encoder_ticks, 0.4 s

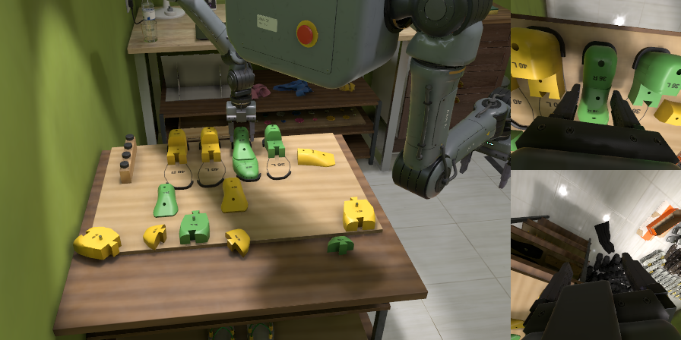R joints -1 0 4 101 1 -100 -5, 425 -277 162, 0 0 -100, 0 -100 0, 94. L joints 37 77 -95 104 -36 -22 -29, 233 439 85, -1 0 -100, 70 -71 -1, 57. Torso joints 638. Base. Camera -768 -568 892, 61 57 -55, 68 -73 -1
2035,2049,2096,3194,2060,915,1989,94,2471,2919,967,3228,1642,1801,1719,57,638,0,0,2048

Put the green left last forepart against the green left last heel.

2035,2049,2096,3195,2060,914,1989,94,2418,2994,945,3388,1699,1706,1739,57,638,0,0,2048
